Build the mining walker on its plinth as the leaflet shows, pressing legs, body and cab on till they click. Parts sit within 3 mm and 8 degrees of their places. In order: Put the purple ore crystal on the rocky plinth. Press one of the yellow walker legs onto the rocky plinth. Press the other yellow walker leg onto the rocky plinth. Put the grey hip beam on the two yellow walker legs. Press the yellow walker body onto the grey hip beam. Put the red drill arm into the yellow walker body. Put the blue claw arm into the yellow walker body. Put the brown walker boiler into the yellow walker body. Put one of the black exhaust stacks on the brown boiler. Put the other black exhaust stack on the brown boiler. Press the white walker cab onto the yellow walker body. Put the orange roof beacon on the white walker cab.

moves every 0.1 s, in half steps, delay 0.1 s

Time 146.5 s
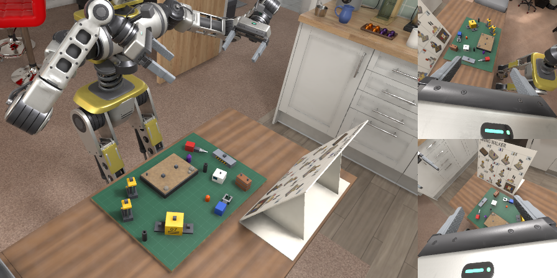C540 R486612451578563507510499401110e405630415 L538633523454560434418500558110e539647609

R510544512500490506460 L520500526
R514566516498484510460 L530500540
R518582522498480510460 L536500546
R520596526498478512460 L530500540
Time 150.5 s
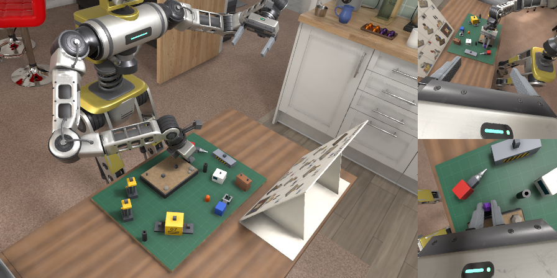C540 R503711471534588534570500429017e417668430 L547633535454560434418500558110e536645615

R496460498
R482446486
R464440472
R444446458 L500500500
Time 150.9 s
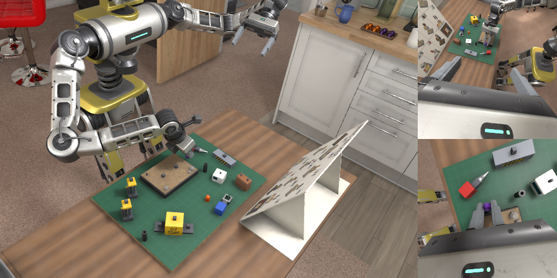C540 R501704470534588534570500429017e416665427 L547633535454559434418500558110e536645615

R430458448
R424468442
R422478442
R424488442
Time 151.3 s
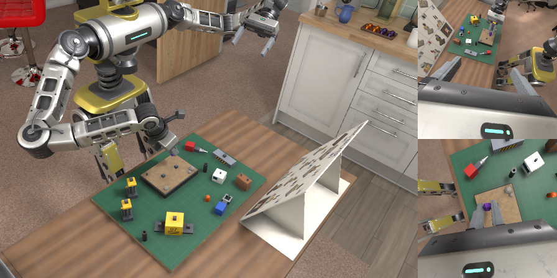C540 R487694459534588534570500429017e400656422 L547633535454559434418500558110e536645615

R428500446
R444520458
R462536472
R480538484
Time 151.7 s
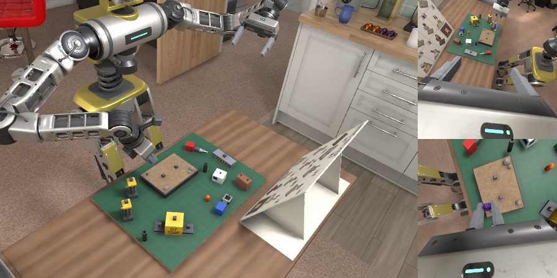C540 R472694448534588534570500429017e382645423 L547633535454559434418500558110e536645615

R494530494
R500518500
R500508500
R500502500
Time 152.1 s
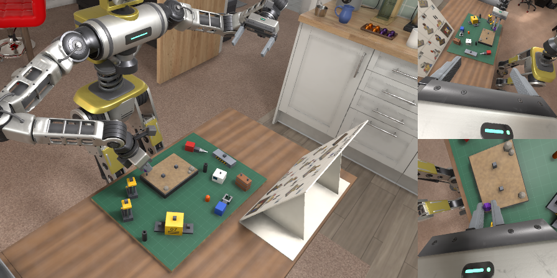C540 R469700446534588534570500429017e379645424 L547633535454560434418500558110e536645615

hold
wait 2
R502506502
R502512502
R500512500
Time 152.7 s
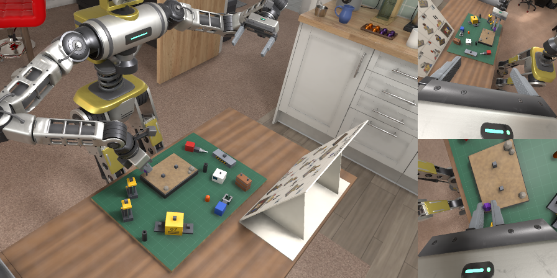C540 R470701446534588534570500429017e379645424 L547633535454560434418500558110e536645615

R500510500
R500510500
R500512500
R500514500
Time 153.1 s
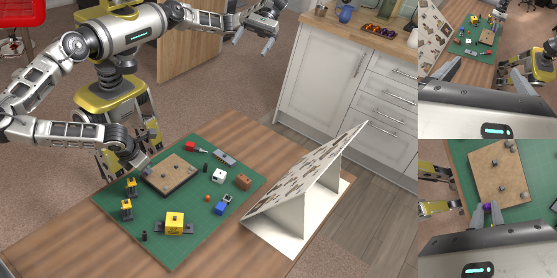C540 R470703446534588534570500429017e380646424 L547633535454560434418500558110e536645615

R500516500
R500512500
hold
R500506500498500500500
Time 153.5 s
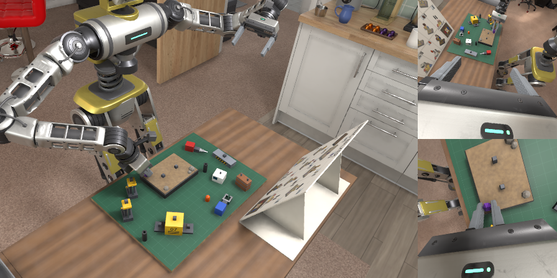C540 R470706446534588534570500429017e380647424 L547633535454560434418500558110e536645615

hold
R500506500500500500500
hold
hold
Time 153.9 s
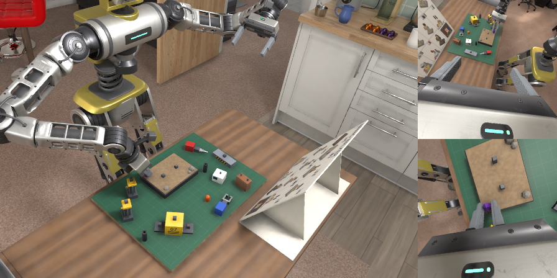C540 R470706446534588533570500429017e380647424 L547633535454560434418500558110e536645615

R500506500500500500517
hold
hold
hold
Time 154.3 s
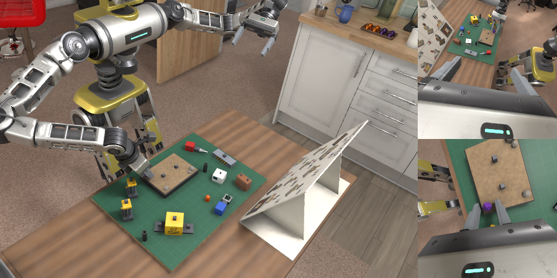C540 R470706446534588534570500429034e380647424 L547633535454560434418500558110e536645615

R500494502
R500476500498504500500
R500456496498510502500
R498450490498524504500
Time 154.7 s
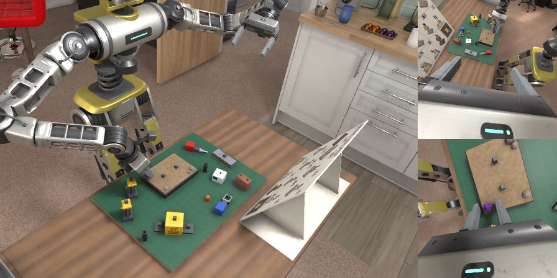C540 R470704446534588533570500428034e379647424 L547633535454560434418500558110e536645615

R496456484498540504500
R494466482496550506500
R494476480496556508500
R494482480498558508500
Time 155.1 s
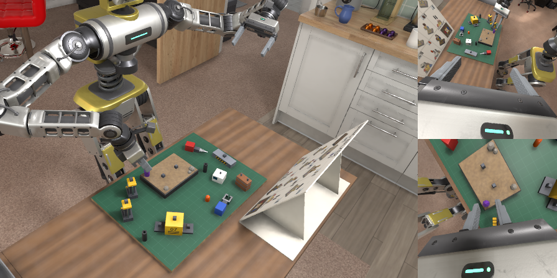C540 R469695443539590521548500412034e376641424 L547633535454560434418500558110e536645615

R492486478498558508500
R490488478498558508500
R490490480500558508500
R490492482502556508500
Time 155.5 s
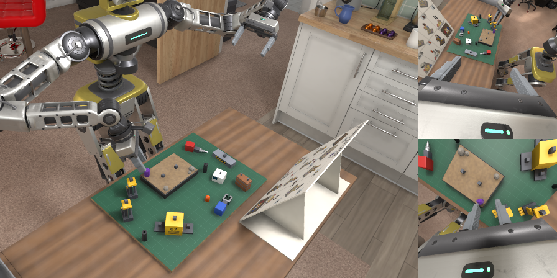C540 R467691438538592502506500400034e375639424 L547633535454560434418500558110e536645615

R490492482502556508500
R490492482502558508500
R490494482502558508500
R488494484504558508500
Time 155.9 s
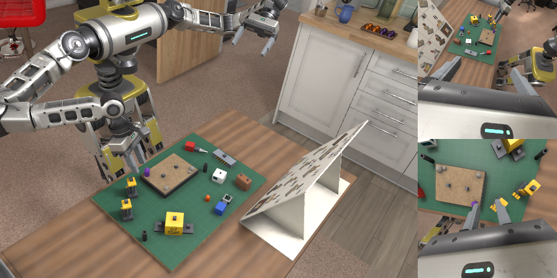C540 R465689434530595488464500407034e379642423 L547633535454560434418500558110e536645615

R488494484506558506500
R488496484506556506500
R488498484506556506500
R490500486506552504500e518506496
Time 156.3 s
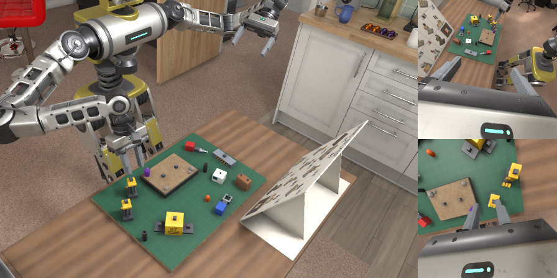C540 R462688431519596481428500431034e383646422 L547633535454560434418500558110e536645615

R490500490506544504500
R492504492504534504500
R496506494502524502500
R498506498502512500500
